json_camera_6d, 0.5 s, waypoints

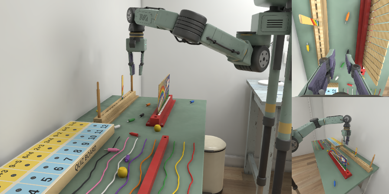R -43 -119 1300, -1 97 24, 98 6 -21, 25. Base. Camera 1145, 0 -97 -23
{"arm": {"position": [-0.043, -0.119, 1.300], "rotation": [0.213, -0.229, 0.950, 0.977, 0.058, -0.205], "gripper": 0.025}, "base": [0.000, 0.000, 0.000]}

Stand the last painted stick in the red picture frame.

{"arm": {"position": [-0.113, -0.139, 1.395], "rotation": [0.213, -0.229, 0.950, 0.977, 0.054, -0.206], "gripper": 0.025}, "base": [0.000, 0.000, 0.000]}
